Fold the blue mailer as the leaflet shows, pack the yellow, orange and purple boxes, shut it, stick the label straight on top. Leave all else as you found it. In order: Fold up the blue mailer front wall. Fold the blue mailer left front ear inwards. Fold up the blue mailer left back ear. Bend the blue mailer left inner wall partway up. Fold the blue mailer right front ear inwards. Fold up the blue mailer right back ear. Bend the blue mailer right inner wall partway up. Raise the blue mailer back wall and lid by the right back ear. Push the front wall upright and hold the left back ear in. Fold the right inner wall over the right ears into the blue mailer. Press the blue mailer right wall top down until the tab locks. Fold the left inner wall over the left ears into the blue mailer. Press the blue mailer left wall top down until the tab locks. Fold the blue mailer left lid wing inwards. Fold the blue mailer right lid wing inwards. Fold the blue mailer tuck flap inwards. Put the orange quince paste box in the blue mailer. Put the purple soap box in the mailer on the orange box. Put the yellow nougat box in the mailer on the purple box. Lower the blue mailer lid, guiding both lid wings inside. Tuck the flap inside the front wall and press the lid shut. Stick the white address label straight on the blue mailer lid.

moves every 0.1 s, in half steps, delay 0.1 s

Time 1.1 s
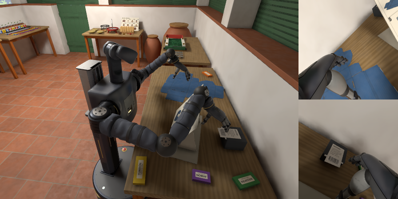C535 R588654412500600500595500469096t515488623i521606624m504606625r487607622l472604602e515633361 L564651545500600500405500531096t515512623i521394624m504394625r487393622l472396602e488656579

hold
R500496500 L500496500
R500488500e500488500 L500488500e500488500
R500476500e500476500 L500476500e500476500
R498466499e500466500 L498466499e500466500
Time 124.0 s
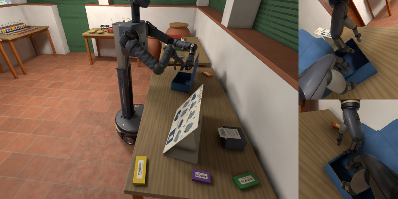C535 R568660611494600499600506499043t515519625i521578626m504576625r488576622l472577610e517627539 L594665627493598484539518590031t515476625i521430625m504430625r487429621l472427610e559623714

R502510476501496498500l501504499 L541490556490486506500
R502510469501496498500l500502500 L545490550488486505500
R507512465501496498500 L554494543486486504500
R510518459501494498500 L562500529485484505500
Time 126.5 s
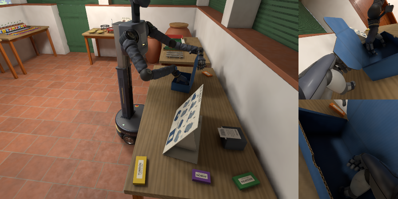C535 R575690578501600500599499515062t515507624i521585625m504584625r488586622l472588609e494630518 L622664622493588453511547587031t515476625i521430625m504430625r487429621l472427610e562626700

Rm500503501 L505502499
hold
Rt501502501m500504501
L499500502
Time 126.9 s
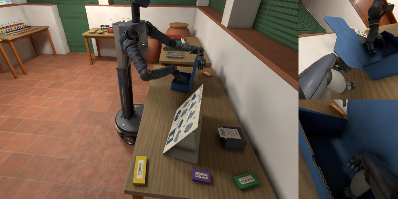C535 R575690578501600500599499516062t515507624i521585625m504584625r488586622l472588609e493630518 L623665622494588453511547587031t515476625i521430625m504430625r487429621l472427610e563626699

L486500513503498499500
Ri500501500m500504501 L470498524504496498500
Rt501502500m500505501 L450498526505488499500
L438498519509480501500i501500500
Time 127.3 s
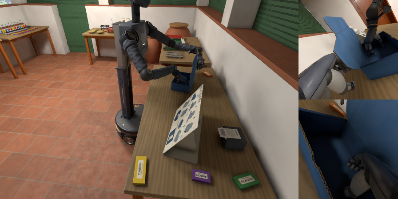C535 R575690578500600500599500516062t515508625i521585625m504584625r488586622l472588609e494630518 L619664625495589454510546588031t515476625i521430625m504430625r487429621l472427610e560627705

L434496506509476501500e455490585
Rt502503500 L439494490507476500500i501499500
R498520496 L447492476508476502500
Rm500506502 L455490467508476502500i501497501
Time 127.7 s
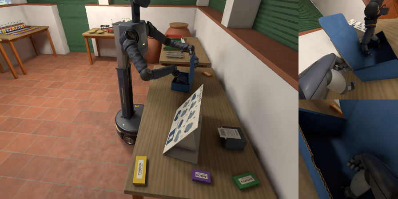C535 R575690579500600500599500516063t514507624i521585625m504585625r488586622l472588609e494630518 L606663627503592460494540592031t515476625i521432625m504430625r487429621l472427610e550626723

Rt503504501 L465486456508476502500
L476482446508476502500i501496501
L490480438506476501500
Rt503504500m499507501 L500482437506480501500i500500499
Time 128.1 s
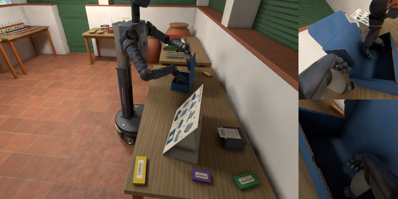C535 R575690578501600500599499516063t514507625i521586625m504584625r488586622l472588609e493630518 L598660620509594467475534591031t515476625i521429626m503432625r487429621l472427610e551622726

R497520498i500499500 L509488452506486501500i499502499m501497500
L511496477
Rt503503500 L506500513
L501500542m500498500
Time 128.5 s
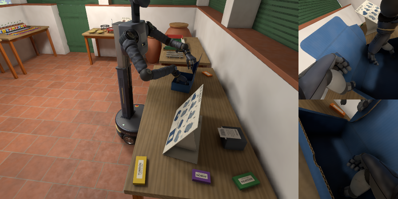C535 R575690578501600500599499516062t515509624i521586625m504586625r488586622l472588609e493630518 L598657611511595471465531589031t515476625i521430625m504431625r487429621l472427610e554625719

R498520499m500505501 L505504554
L516508556
Rt504503501m500504502 L530506548
L539504537m500501500
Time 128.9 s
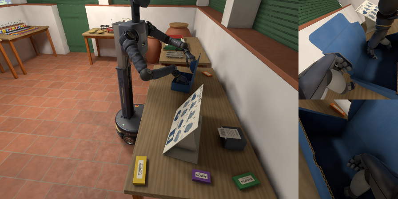C535 R575690578501600500599499516062t515509624i521585625m504586625r488586622l472588609e493630518 L599658622511595471466531589032t515476625i521430625m504429625r487429621l472427610e550621728

L530502520
Rt504503500
hold
hold
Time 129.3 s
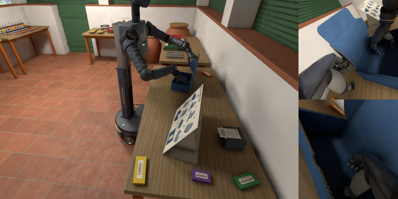C535 R575690578501600500599499516062t515508625i521585625m504586626r488586622l472588609e493630518 L604658627511595471466531589031t515476625i521430625m504430625r487429621l472427610e550619730

Rm499505501
R498502499t504499500i500504500m499509500r500504500l500503499 L497492505
R498470499t504498500 L485474514
R492432493503498499500t499508500i500490500m500491500r500491500l500492500e499468474 L475462523501498498500t500508499i500491500m500492500r500492500l500492500
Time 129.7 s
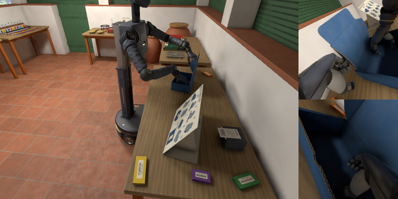C535 R574689578500600500599500516066t518508624i521587625m504591626r488588622l472590609e493630518 L603656628511595471466531589031t515476625i521430625m504430625r487429621l472427610e550618730

R474408485503490495500t497512500m501489500l500487500e482452455 L468460530503494495500t500516499i500484500m500485500r501487501l501487500
R464404474504486493500t497512500i500488500m500488500r500488500l500488500e466448448 L463462527506490494500t500514500r500487500
R469406466507484492500t498509500i500495500m500487500r500495500l500496500e460444446 L463466515505490496500
R483408458510482492500t499502500i500495500r500495500l500495500 L466476503506490497500l499496500
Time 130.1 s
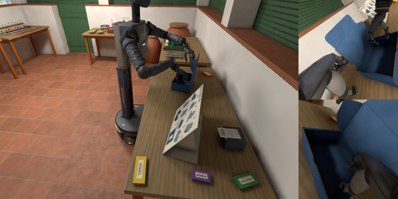C535 R569669574504600503597495523043t515519625i521575625m504579626r488576622l473577609e490621509 L596647634516595475462530588060t515491624i521416625m504416625r487416622l473415610e546612738

R495410453508482491500t500502500i500495500m500494499r500495500 L467484492506490497500m500499500r500499500
R505412447508482491500t501505499 L464490482505490499500
R513416443508480491500t501518496i500491498m500496498 L462496471505492499500
R522424434508480491500t500503500i500498500m500499500 L464504458507490500500
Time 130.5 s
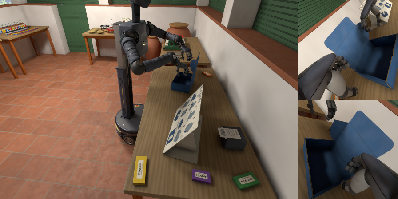C535 R569649563511599510592486536030t515525624i521569625m504570625r488571622l473573609e480608499 L589644632520596480456527586063t515492624i521415625m504415625r487414622l472411609e545612739

R530432429509478489500t499495501i500502501 L467516446508490502500
R541444426510476487500i500504501 L470528436507490504500
R549458424508476486500 L472540426509490505500
R552482431509474484500 L480556423509490508500
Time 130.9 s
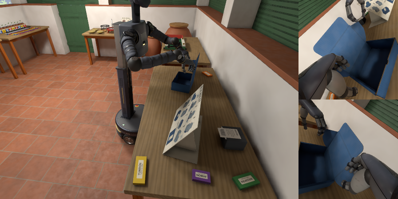C535 R577635548517597518583476550030t515525624i521569626m504569625r488571622l473573609e475600496 L581649619519597487449521583063t515492624i521415625m504415625r487414622l472411609e550623727

R551512440509472484500 L489570428508492510500
R545544455509474484500 L499580439507494511500
R536572475507476483500 L510588455508494514500e499528446
R524590491506478485500 L520588474507494516500e498518464
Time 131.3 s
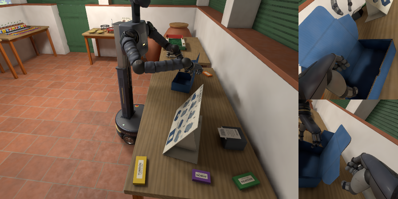C535 R588640536524592530568462563031t514524624i521570625m504569625r488570622l473573609e482607499 L579665605511599494443511581063t515492624i521415625m504415625r487414622l472411609e552635707

R511600504505480487500 L527582490506496513500e496514479
R504594514503484490500 L525570501506498510500
R499578518502490492500 L521554508502498508500
R496552514501494494500 L516544509501500505500
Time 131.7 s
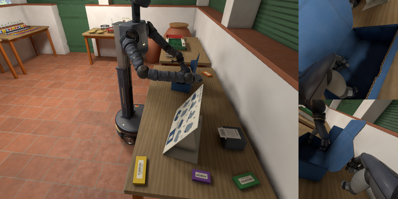C535 R590660537527589537555454569031t514524624i521570625m504569625r488570622l473573609e488619507 L584682603502600500440501580063t515492624i521415625m504415625r487414622l472411609e552639701

R497524505 L506538506
L500534500
L500532500
L500522500
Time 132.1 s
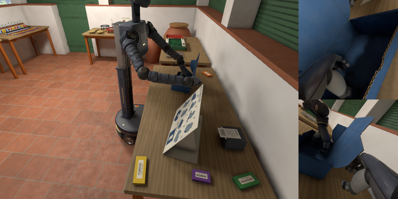C535 R590665539528588538553453570031t514524624i521570625m504569625r488570622l473573609e489623510 L586690603500600500440500580062t515493624i521416625m504416625r487414622l472411609e550640701

L498522503
Lt500498500m500498501
Li501498501
hold
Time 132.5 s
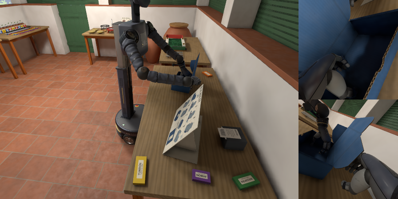C535 R589665539528588538553453570031t514524624i521570625m504569625r488570622l473573609e489623510 L586690603501600500440501580063t515494624i520416625m504416625r487414622l472411609e550640700

Lt500497500m500497501
Li501497500
R506502497
Lt501497501
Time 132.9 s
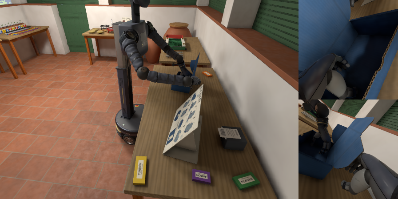C535 R589665539528588538553453570031t514524624i521570625m504569625r488570622l473573609e489623510 L586690603501600499440501580063t515493624i521416626m504415625r487414622l472411609e550641701

Li501497500m499497501
Lt501496501
Lm499496501
R498502499 Lm500496501
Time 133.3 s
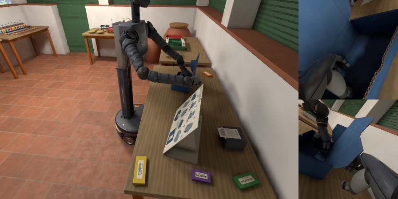C535 R590665539528588538553453570031t514524624i521570625m504569625r488570622l473573609e489623510 L586690603501600500440501580063t515493625i521414625m504415625r487414622l472411609e550640700

R477500500499504502500 Lt501496500
R453498505496508502500e437488465
R442496517495516504500 Lm500495501
R441496530494522506500 Lt501495500
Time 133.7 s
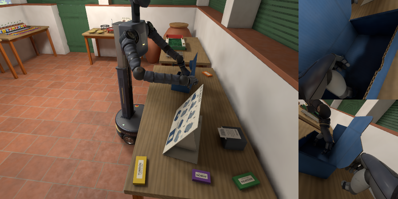C535 R582664540529589534557455569031t514524624i521570625m504569625r488570622l473573609e482622506 L586690603501600500440501580063t515493624i522414625m504415625r487414622l472411609e550640700

R451496543494524506500
R464494550496524507500
R479492552496522507500i501501500
R491490551496522507500i501502500 Li499499500
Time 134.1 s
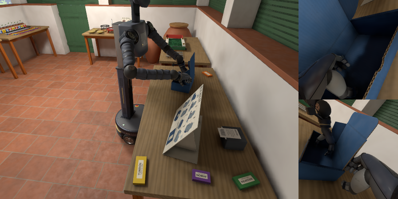C535 R572663548530592525572461558030t514524624i520568625m504569625r488570622l473573609e468616500 L586690603501600500440501580063t515493624i522414625m504415625r487414622l472411609e550640701

R505486551496522507500e515488497 Lm499495501
R516482551497520505500i501503500e523520511 Lt502494500
R533482547497522505500
R545482542496524507500 Lm500494501
